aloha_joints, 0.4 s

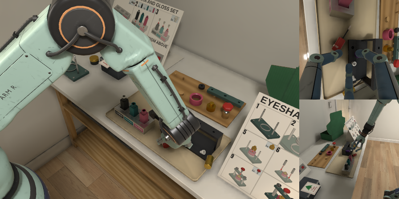R joints 30 39 109 69 39 -71, 489 -142 67, 39 39 -83, 89 -38 24, 37, tips 0 -26 147, 22 13 147, -23 13 147. Torso joints 284. Base. Camera 50 -519 766, 48 55 -68, 76 -65 0
[0.521, 0.673, 1.899, 1.207, 0.673, -1.238, 0.26, 0.000, -0.026, 0.147, 0.022, 0.013, 0.147, -0.023, 0.013, 0.147, 0.284, 0.000, 0.000, 0.000]

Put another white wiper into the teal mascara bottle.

[0.471, 0.595, 1.955, 1.387, 0.405, -0.975, 0.26, 0.000, -0.027, 0.147, 0.022, 0.013, 0.147, -0.023, 0.013, 0.147, 0.284, 0.000, 0.000, 0.000]
